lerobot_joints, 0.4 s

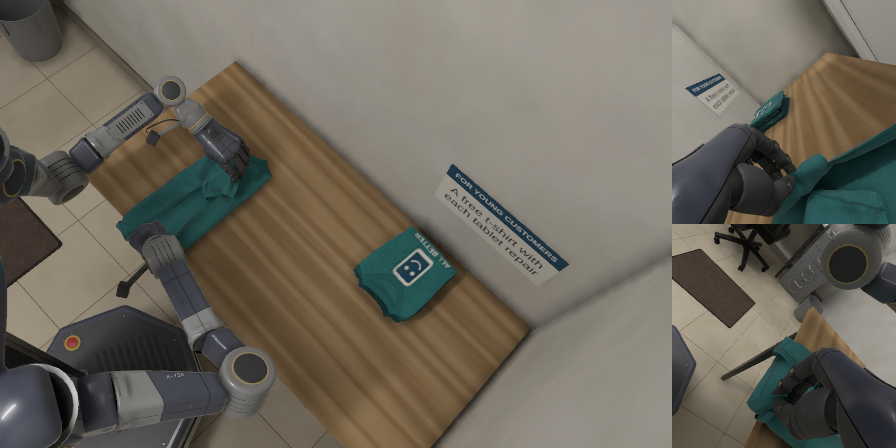R joints 6 68 -109 97 68 -42 -20, 277 124 845, 15 -1 -99, -39 92 -7, 0, tips 16 47 121, 22 59 126, 4 54 124, -13 50 122, -28 52 110. L joints 55 28 -37 76 75 -85 -81, 506 245 874, 22 -31 -92, -41 83 -38, 0, tips 18 -46 121, 23 -59 126, 4 -53 124, -13 -51 121, -28 -53 110. Torso joints 613. Base. Camera 352 -409 2163, 24 32 -92, 91 -40 10
{"right_j1.pos": 6.4, "right_j2.pos": 68.4, "right_j3.pos": -109.0, "right_j4.pos": 97.2, "right_j5.pos": 68.3, "right_j6.pos": -41.8, "right_j7.pos": -19.7, "right_grip.pos": 0, "right_thumb_x.pos": 16.5, "right_thumb_y.pos": 46.9, "right_thumb_z.pos": 121.2, "right_index_x.pos": 21.8, "right_index_y.pos": 58.5, "right_index_z.pos": 126.2, "right_middle_x.pos": 4.0, "right_middle_y.pos": 53.9, "right_middle_z.pos": 123.9, "right_ring_x.pos": -12.6, "right_ring_y.pos": 50.5, "right_ring_z.pos": 121.7, "right_little_x.pos": -27.6, "right_little_y.pos": 52.0, "right_little_z.pos": 109.6, "left_j1.pos": 54.7, "left_j2.pos": 28.1, "left_j3.pos": -36.9, "left_j4.pos": 75.8, "left_j5.pos": 74.5, "left_j6.pos": -85.0, "left_j7.pos": -80.9, "left_grip.pos": 0, "left_thumb_x.pos": 17.6, "left_thumb_y.pos": -46.5, "left_thumb_z.pos": 121.2, "left_index_x.pos": 22.8, "left_index_y.pos": -59.2, "left_index_z.pos": 126.0, "left_middle_x.pos": 4.1, "left_middle_y.pos": -53.5, "left_middle_z.pos": 124.3, "left_ring_x.pos": -12.9, "left_ring_y.pos": -51.1, "left_ring_z.pos": 121.3, "left_little_x.pos": -27.6, "left_little_y.pos": -52.7, "left_little_z.pos": 109.6, "t1.pos": 613.0, "forward.pos": 0.0, "left.pos": 0.0, "turn_left.pos": 0.0}

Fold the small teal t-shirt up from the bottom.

{"right_j1.pos": -4.1, "right_j2.pos": 71.7, "right_j3.pos": -107.1, "right_j4.pos": 91.3, "right_j5.pos": 72.8, "right_j6.pos": -50.0, "right_j7.pos": -19.8, "right_grip.pos": 0, "right_thumb_x.pos": 18.6, "right_thumb_y.pos": 66.7, "right_thumb_z.pos": 111.0, "right_index_x.pos": 19.8, "right_index_y.pos": 38.6, "right_index_z.pos": 118.0, "right_middle_x.pos": 4.5, "right_middle_y.pos": 48.2, "right_middle_z.pos": 121.1, "right_ring_x.pos": -12.6, "right_ring_y.pos": 50.4, "right_ring_z.pos": 121.7, "right_little_x.pos": -27.5, "right_little_y.pos": 52.8, "right_little_z.pos": 109.6, "left_j1.pos": 58.2, "left_j2.pos": 24.4, "left_j3.pos": -34.6, "left_j4.pos": 75.8, "left_j5.pos": 75.4, "left_j6.pos": -84.1, "left_j7.pos": -83.0, "left_grip.pos": 0, "left_thumb_x.pos": 19.0, "left_thumb_y.pos": -67.0, "left_thumb_z.pos": 110.3, "left_index_x.pos": 20.3, "left_index_y.pos": -40.7, "left_index_z.pos": 118.6, "left_middle_x.pos": 4.6, "left_middle_y.pos": -48.4, "left_middle_z.pos": 121.6, "left_ring_x.pos": -12.9, "left_ring_y.pos": -51.9, "left_ring_z.pos": 121.3, "left_little_x.pos": -27.5, "left_little_y.pos": -52.7, "left_little_z.pos": 109.6, "t1.pos": 613.7, "forward.pos": 0.0, "left.pos": 0.0, "turn_left.pos": 0.0}
